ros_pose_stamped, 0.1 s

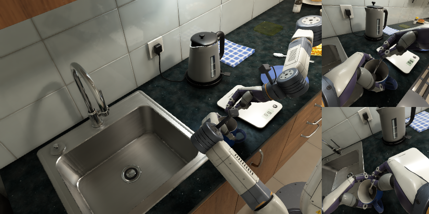R 398 301 1028, 16 79 -59, 88 -39 -28, 0, tips 16 41 124, 23 51 125, 6 50 125, -10 40 61, -21 40 55. L 377 341 980, -19 -60 -78, -95 31 0, 71, tips 14 -1 125, 21 -87 125, 4 -88 125, -13 -85 122, -27 -84 110. Base. Camera 14 815 1691, 61 -37 -70, -61 -78 -12
right_pose: {position: {x: 0.3978, y: 0.3012, z: 1.0276}, orientation: {x: -0.779, y: -0.435, z: -0.293, w: 0.343}}
right_gripper: {position: 0.0000}
right_thumb: {thumb_x: 0.0160, thumb_y: 0.0410, thumb_z: 0.1238}
right_index: {index_x: 0.0232, index_y: 0.0509, index_z: 0.1250}
right_middle: {middle_x: 0.0056, middle_y: 0.0502, middle_z: 0.1250}
right_ring: {ring_x: -0.0097, ring_y: 0.0401, ring_z: 0.0607}
right_little: {little_x: -0.0211, little_y: 0.0397, little_z: 0.0549}
left_pose: {position: {x: 0.3765, y: 0.3410, z: 0.9799}, orientation: {x: 0.554, y: -0.762, z: 0.199, w: 0.270}}
left_gripper: {position: 0.0711}
left_thumb: {thumb_x: 0.0139, thumb_y: -0.0015, thumb_z: 0.1255}
left_index: {index_x: 0.0212, index_y: -0.0869, index_z: 0.1254}
left_middle: {middle_x: 0.0036, middle_y: -0.0882, middle_z: 0.1253}
left_ring: {ring_x: -0.0128, ring_y: -0.0845, ring_z: 0.1215}
left_little: {little_x: -0.0274, little_y: -0.0842, little_z: 0.1096}
base: {forward: 0.0000, left: 0.0000, turn_left: 0.000}

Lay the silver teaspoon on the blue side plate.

right_pose: {position: {x: 0.3978, y: 0.3012, z: 1.0296}, orientation: {x: -0.779, y: -0.435, z: -0.293, w: 0.343}}
right_thumb: {thumb_x: 0.0150, thumb_y: 0.0499, thumb_z: 0.1207}
right_index: {index_x: 0.0224, index_y: 0.0477, index_z: 0.1238}
right_middle: {middle_x: 0.0056, middle_y: 0.0441, middle_z: 0.1220}
right_ring: {ring_x: -0.0097, ring_y: 0.0402, ring_z: 0.0583}
right_little: {little_x: -0.0209, little_y: 0.0400, little_z: 0.0534}
left_pose: {position: {x: 0.3764, y: 0.3411, z: 0.9796}, orientation: {x: 0.556, y: -0.761, z: 0.196, w: 0.271}}
left_gripper: {position: 0.0558}
left_thumb: {thumb_x: 0.0128, thumb_y: -0.0296, thumb_z: 0.1256}
left_index: {index_x: 0.0204, index_y: -0.0659, index_z: 0.1232}
left_middle: {middle_x: 0.0040, middle_y: -0.0751, middle_z: 0.1234}
left_ring: {ring_x: -0.0121, ring_y: -0.0776, ring_z: 0.1208}
left_little: {little_x: -0.0274, little_y: -0.0850, little_z: 0.1096}
